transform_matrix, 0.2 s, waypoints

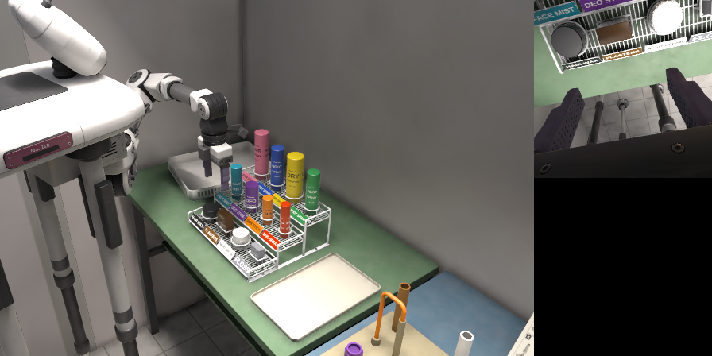R 475 -161 219, 1 0 -100, -23 -97 0, 80. Base. Camera -381 -1081 958, 66 56 -51, 65 -76 1
matrix: 0.974 -0.226 0.006 0.475 -0.226 -0.974 0.001 -0.161 0.005 -0.002 -1.000 0.219; gripper: 0.080
base: 0.000 0.000 0.000

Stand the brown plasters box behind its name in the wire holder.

done
